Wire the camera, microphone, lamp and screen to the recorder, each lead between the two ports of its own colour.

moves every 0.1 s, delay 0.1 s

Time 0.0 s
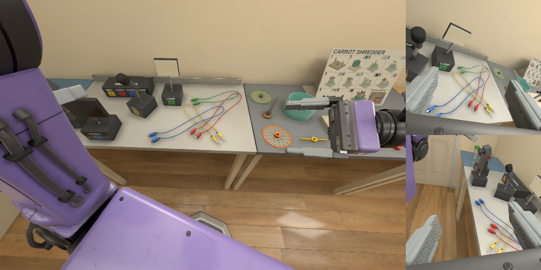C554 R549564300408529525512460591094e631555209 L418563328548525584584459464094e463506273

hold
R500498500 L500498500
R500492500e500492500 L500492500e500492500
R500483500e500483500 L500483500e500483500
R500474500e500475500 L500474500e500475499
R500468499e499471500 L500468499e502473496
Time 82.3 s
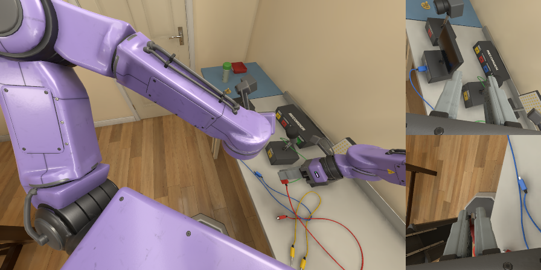C554 R573626300435575514570552550011e607523236 L549587327547552572588463470033e451519305

R490465547496514520500 L519522483
R490465547496513520500 L519521485
R490465547495513520500 L519520487
R489466548495512520500 L517518490e528505495
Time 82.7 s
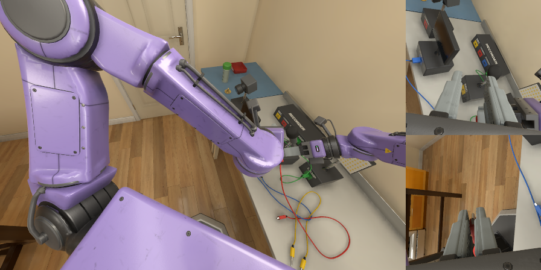C554 R570616314424561521564567538011e610528238 L555593322547552571588463470033e460520305

R488467548495511520500 L515516494
R489469544495510520500 L512514501
R491473538496509517500 L510511506
R494482525497506512500 L506507507
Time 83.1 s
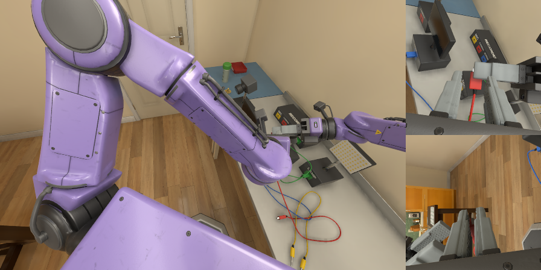C554 R566604330414544528551582525011e612533244 L560599321547552572588463470033e469521304

hold
hold
hold
hold
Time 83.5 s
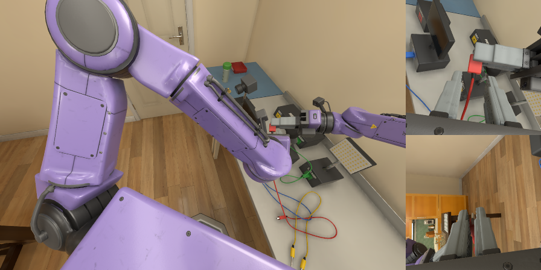C554 R565601335412538530545587522011e613536246 L561600322547552571588462470033e470523304

R500500500
hold
B503500499
B511500495
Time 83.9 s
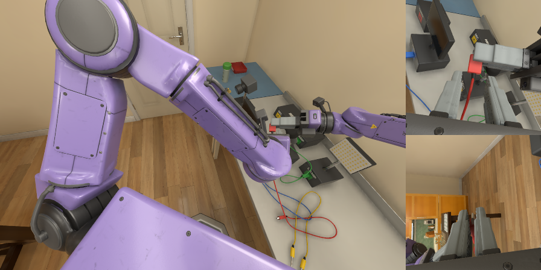C554 R565601335412538530545587522011e613536247 L561600322547552571588462470033e470523305

B523500488
L502501503 B536499481
B548499476
B557499473
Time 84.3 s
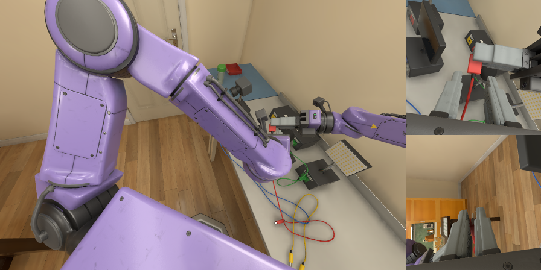C554 R565600335413538530545586522011e613536247 L562599322547551572587462469033e470523303

B564498470
R501501501 B568498466
B569498466
L501500499 B568498468
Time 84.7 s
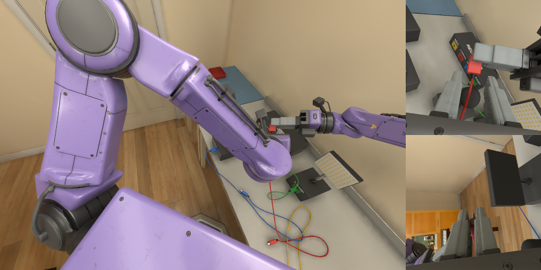C554 R565601335412538530545587522011e613536247 L562600322547552571588462470033e471523304

B565498468
B559498472
B551499476
B541499481
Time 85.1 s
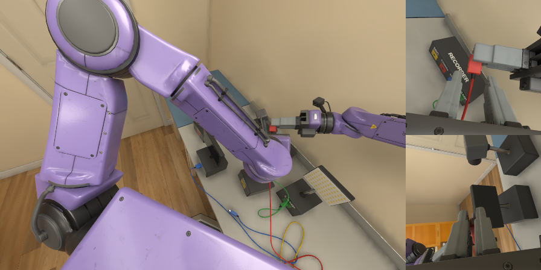C554 R565601334412538530545587522011e612536246 L561600322547552571588463470033e470523303

B529499486
R497498497 B515500492
L498498497
hold
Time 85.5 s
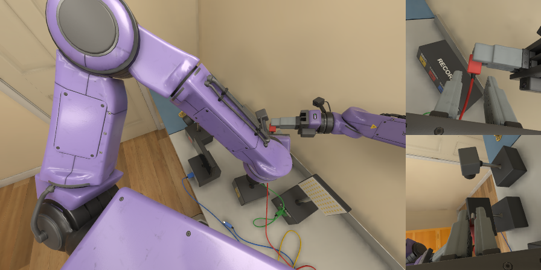C554 R565601334412538530545587522011e612536246 L561600322547552571588463470033e470523303

hold
hold
hold
hold
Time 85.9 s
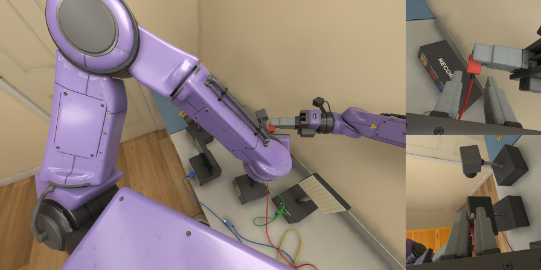C554 R565601335413538530545586522011e613536247 L562600322547552571588462470033e471523305

hold
hold
hold
hold
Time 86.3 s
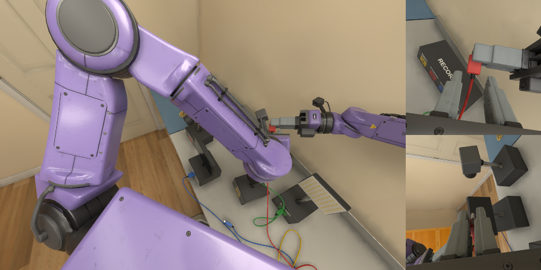C554 R565601335412538530545587522011e613536247 L562600322547552571588462470033e471523305

hold
hold
L505506508
L510511516499500500500
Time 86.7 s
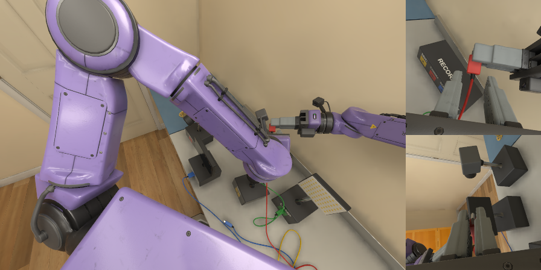C554 R565601335412538530545587522011e613536247 L562600322547552571588462470033e471523305

L512514519
L510511515
L505507508
L502502503
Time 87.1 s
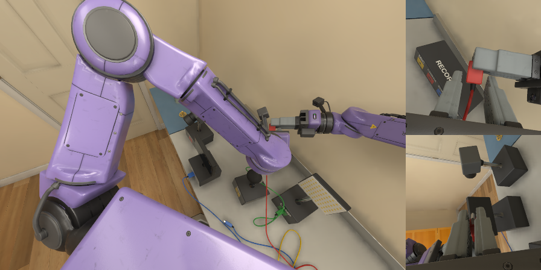C554 R565601335412538530545587522011e613536246 L565604328547553571588462470033e473526307

hold
L499499499500500500467
hold
L500500500
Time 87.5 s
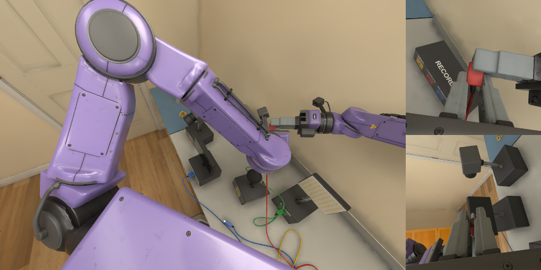C554 R565601335412538530545587522011e613536247 L565604328547553571588462470020e473527308

hold
hold
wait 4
L499499499
hold
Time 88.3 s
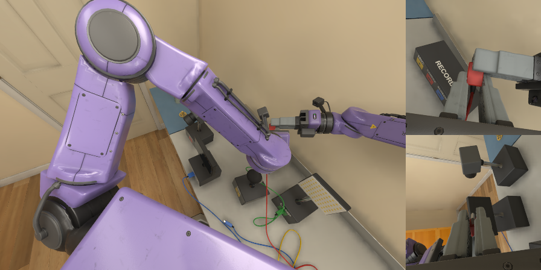C554 R565601335412538530545587522011e613536247 L565604328547553571588462470020e473527308

hold
hold
R500500500500500500515
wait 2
R500500500
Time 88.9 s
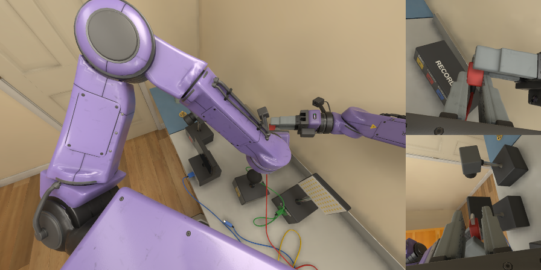C554 R565601335412538530545587522026e613536247 L565604328547553571588462470020e473527308

R505498498 L498501501
R514494495 L494503502
R520495495501500498500 L491509505500501501500
R520501498504499495500 L492517507500504504500
R514513505507498491474 L493527510499508508500
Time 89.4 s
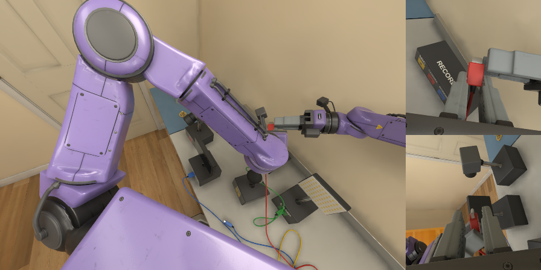C554 R568600334413538530545586522026e614536245 L564605328547553571588462470020e472527308

R508528514510497487500 L494536513499512511500e498512513
R504540520511497484500 L493542516498514513500
R502545523512496482500 L493545517498515514500
R502546523513496481500 L493546517498516513500
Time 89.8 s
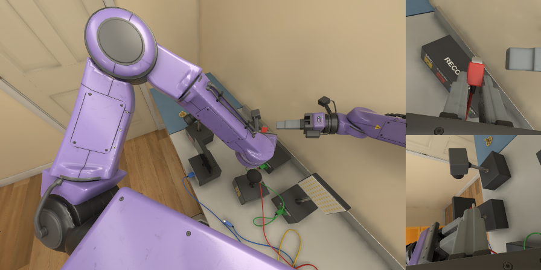C554 R572609338418547532557575533000e612539251 L561618333549560563587474458020e471533314

R503545522513495481500 L493546516499516513500
R503546522512495481500 L492546515499517512500
R504546522511494481500 L492546516499517512500e500520512
R504546522511493481500 L492546516499517511500e501520511
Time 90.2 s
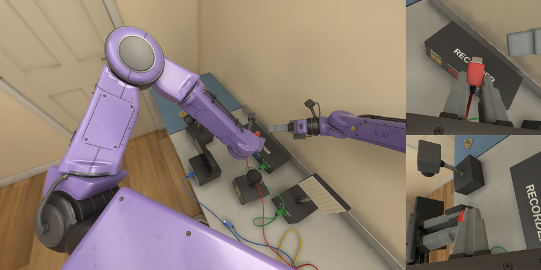C554 R573623345426558535567558546000e610542257 L559632338550568554582484444020e471538318

R505545523510493480500 L492546516499518511500
R505545522510493480500 L493545516499518510500
R505545522509492480500 L493545516499518510500
R504545520509492481500 L494545515499518509500
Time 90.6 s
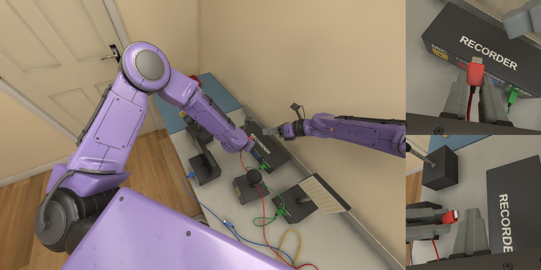C554 R575640353439570537574533559000e603551268 L557649344551576541568495427020e472547323

R504543520508492482500 L497544513499518508500
R504539516506493485500 L500541510499516507500
R503532510504495489500 L504536506499512505500
R502524504 L505526503499507503500
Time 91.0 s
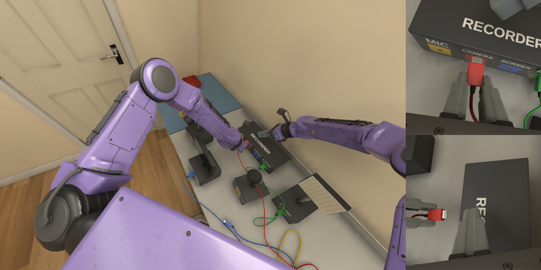C554 R576653359449577538573514567000e599557273 L556663348550581531554499416020e475554324

R501516500501499497500 L504515501
R500509499
hold
hold
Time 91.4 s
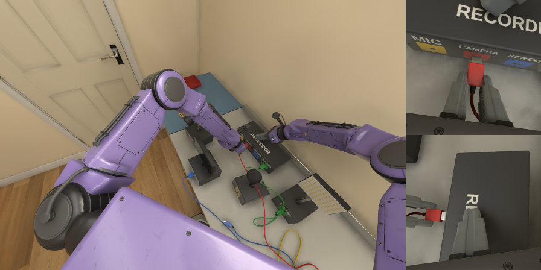C554 R576660360453579538571509569000e598562276 L557670349550582527548499412020e478558324

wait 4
L500500501
hold
hold
L500505501501501501500
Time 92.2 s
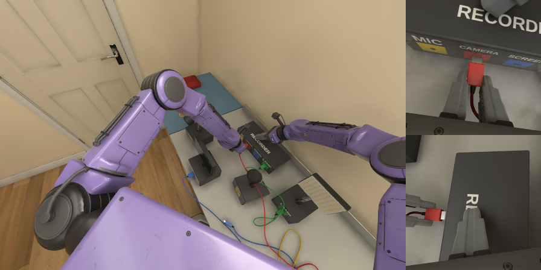C554 R576660360453579539572509569000e598562276 L557670350550582527548499413020e478559324

L501510501
L501515501
L501516501
L503511502
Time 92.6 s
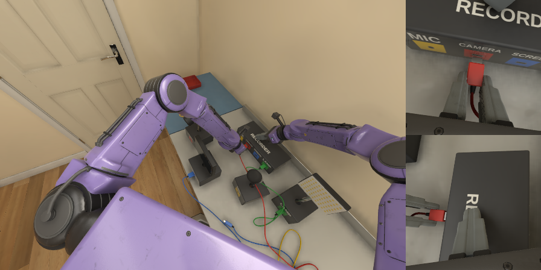C554 R576660360453579539572509569000e598561276 L557673350550582527548501412020e479561324

L504506502
L506501503
R500502500 L505500502
R499504500 L507500504
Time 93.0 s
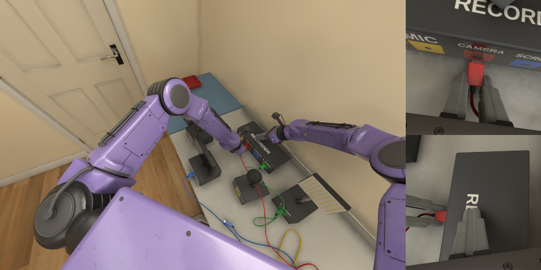C554 R576660360453579539572509569000e598562276 L559675350550582528548501412020e481564324

R499506499 L508500505
R498508499 L511500507
R498510499 L514500508
L515500509
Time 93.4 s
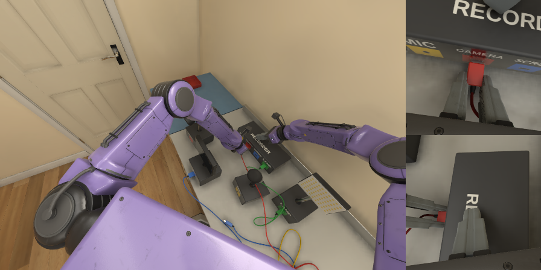C554 R577660361453579540572508569000e599562276 L561675352549583527548501412020e484564323

R498511499 L515500509
L514500509
hold
hold
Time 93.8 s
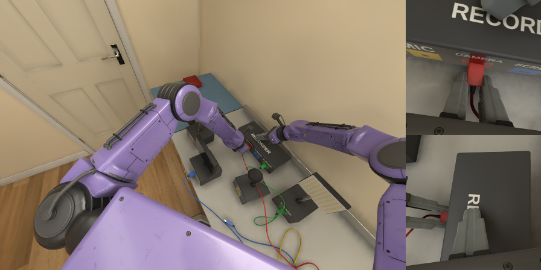C554 R578660361454579540572507569000e600562277 L563675353548583527548500412020e490563321

R500511500 L514500509
R500511500498500501500
hold
hold
R500507500 L507500505
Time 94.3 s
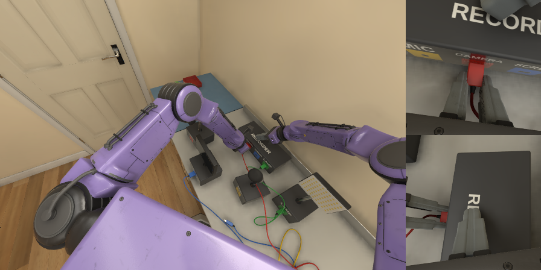C554 R578660361454579540572507569000e600562277 L563675353548583527548501412020e490563321

R500503500 L501500502501500498513
R500500500 L499500501
R500498500
R501497500
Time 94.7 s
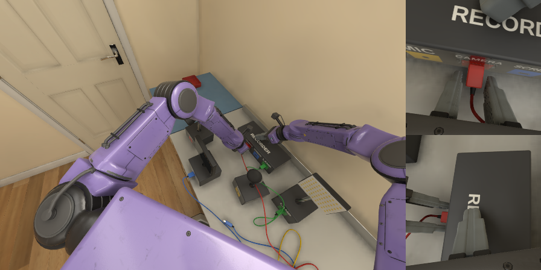C554 R576660360453579539572509569000e598561275 L561675352549583528548501412033e485563322

R500497500
hold
R499500500 L499500500
hold
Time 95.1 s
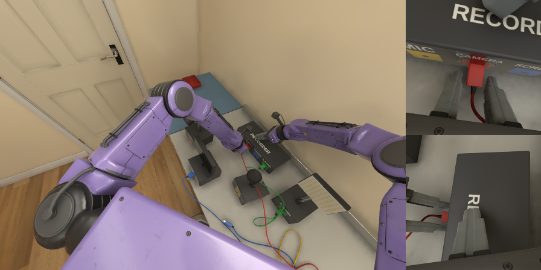C554 R576659360453579539572509569000e597560275 L561675352550582528548501412033e483564323

hold
R500500500 L500500500
R501499499 L501500499
hold
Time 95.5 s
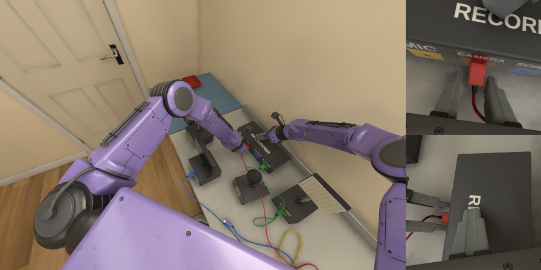C554 R576659360453579539572509569000e597560275 L561675352550582528548500412033e483564323

hold
hold
hold
hold
Le493505505
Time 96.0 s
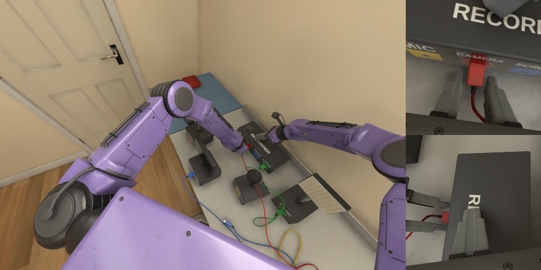C554 R576659360453579539572509569000e598560275 L561675352550582528548501412033e483564323

Le488508508
R500499500 L499497500e483510511
R500492500 L496489498e483498508
R500484500 L492478495e484485505
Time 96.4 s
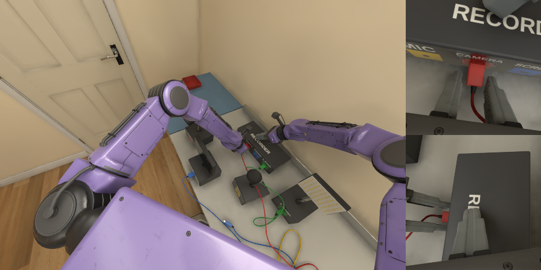C554 R576659360453579539572509569000e597560275 L561675351550582528548501412033e480566325

R500474499 L490465490e484468500
R501467497 L490456484e486459495
R503462493 L494450477e490454490
R505459490 L498448473e493451484
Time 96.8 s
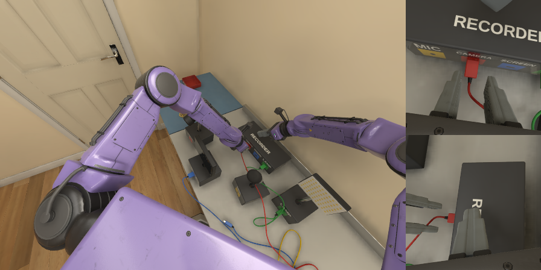C554 R576650359453579539572509569000e597555274 L558663348550582528548501412033e474558325

R507457487 L501446471e495450479
R508457485 L501446471e495450475
R509456484 L500445472e494451471
R508457484 L501444473e492453469
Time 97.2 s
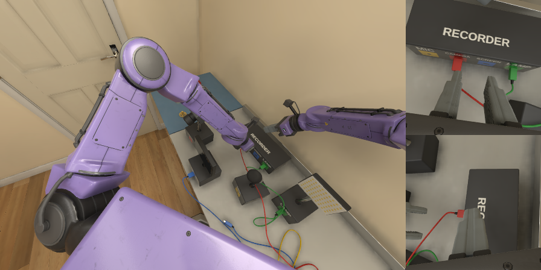C554 R578636355453579539572509569000e598543268 L557645339550582528548501412033e472542320

R508457484 L502444474e490457469
R508457485 L503444474e486464473
R508459486 L505445474e482471478
R508462487 L505448475e480478484
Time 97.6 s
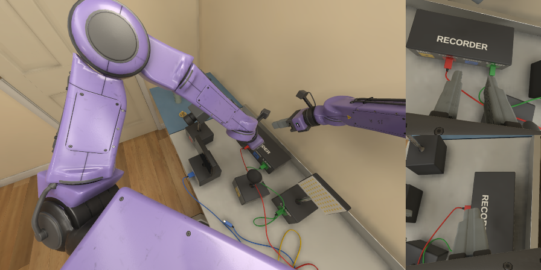C554 R581621350453579539572509569000e598533260 L558626330550582528548501412033e468527310

R507466488 L505453477e481484488
R505472490 L504461481e484488491
R503482494 L503475488
R501492497
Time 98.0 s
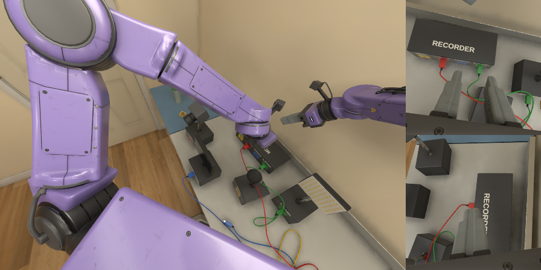C554 R584609346453579539572509569000e598525252 L560609322549582528548501412033e461520304

hold
hold
hold
B499500499
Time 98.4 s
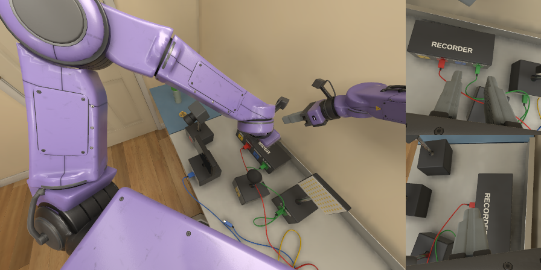C554 R584609345453579539572509569000e597525251 L560609321549583527548501412033e461519304

B494500491
B485500477
R501499498 B474501461
L501498495 B465502448
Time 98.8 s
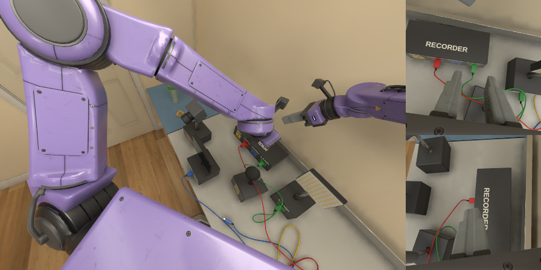C554 R584609345453580538572509569000e598525252 L560609321549583527548500412033e460519303

L501498493501501499500 B457502438
R500497495 B452503431
R499499498 B449503425
R499499499 L498499500500500500500 B449504422
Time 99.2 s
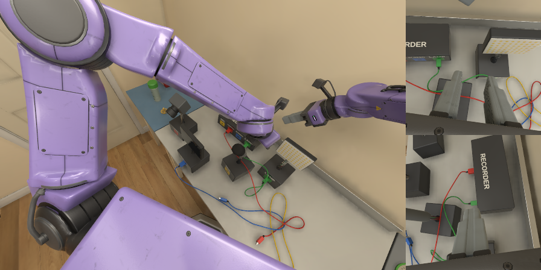C554 R584609345453579539572509569000e597525257 L560609321550582527547500412033e459520306

B450503426
B454503432
B461502442
R498500502 B469502453
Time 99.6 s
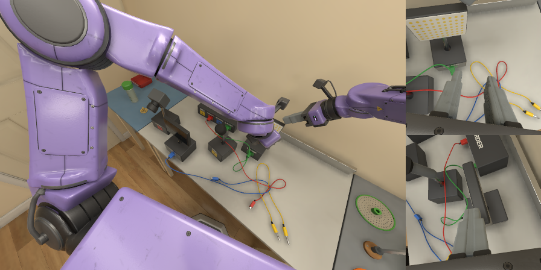C554 R584608345453579539572509569000e598525252 L560609322550582527547501412033e461520305

R498501504 L499501504 B478501469
B489500485
R498502505 L498501505
hold
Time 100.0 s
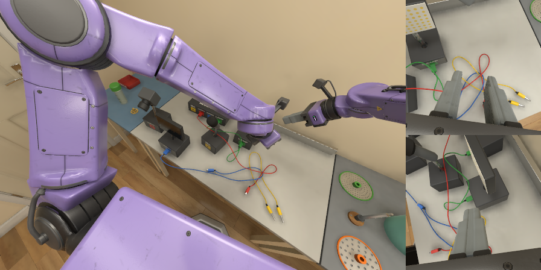C554 R584608346453579539572509569000e598525252 L560608322550582528547501412033e461520305

hold
hold
L500499497
hold
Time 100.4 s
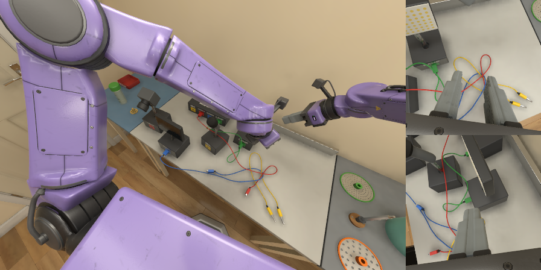C554 R584609346453579539572509569000e597525251 L560609322550582527547500412033e461520304

hold
hold
hold
hold
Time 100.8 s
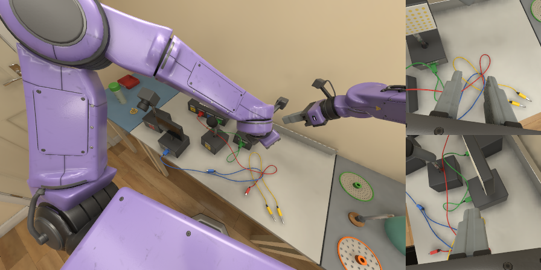C554 R584609345453579539572509569000e598525251 L560609321550582527547500412033e461520304

hold
R499501499 L502508493500507502500
R498503500 L505518488499514505500
R497505500500499501500 L507526483499520507500
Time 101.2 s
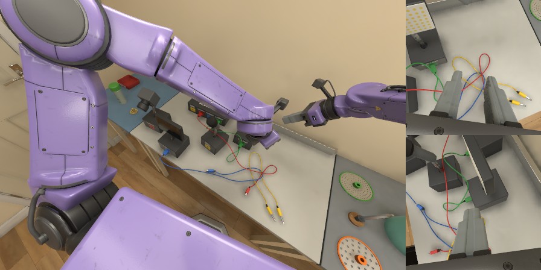C554 R584609346453579539572509569000e598525252 L560610321550583525544501410033e461520305

R496506500 L508528481499522507500
R496507500 L508528480499523506500
R496507499501499501500 L507529479498524505500
R495507499 L507528479498524505500
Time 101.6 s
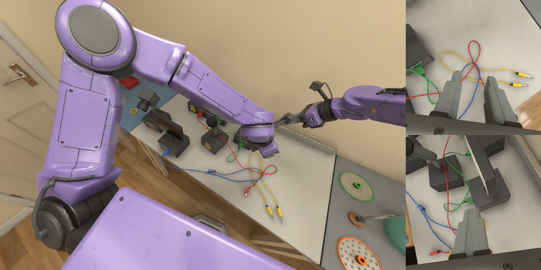C554 R582611345452579538571509570000e598526252 L563621313547588510516502401033e465530314

R495507499500498501500 L507528480498524504500
R495508500 L508528480498524503500
R495509499500498501500 L508528480498524502500
R494510499 L508528480498524501500
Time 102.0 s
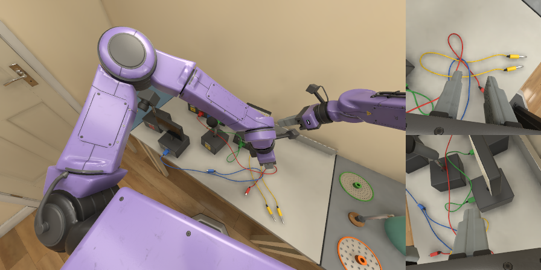C554 R581614345451578538570510571000e599527253 L566629307544590496491500400033e468538319

R493511499501499501500 L507528479498524501500
R493511499501498501500 L507528479497524500500
R492512499 L507527479497524500500
R492512499500498501500 L507527480497523499500
